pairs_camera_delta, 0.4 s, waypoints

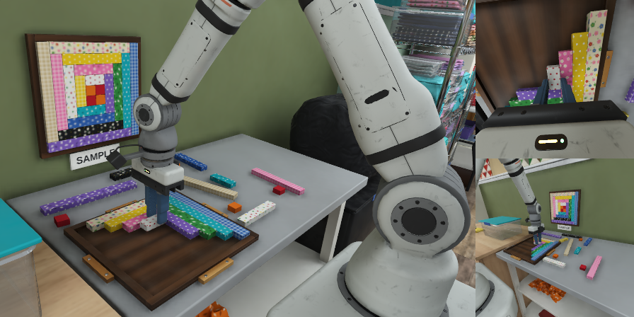R -171 118 747, -9 92 37, -76 -30 57, 24. Base. Camera 434, 9 -92 -37

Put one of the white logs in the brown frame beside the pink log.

position x=+0 y=+0 z=+1 rotation rx=-0.1 ry=+0.0 rz=+0.0 grip=+15
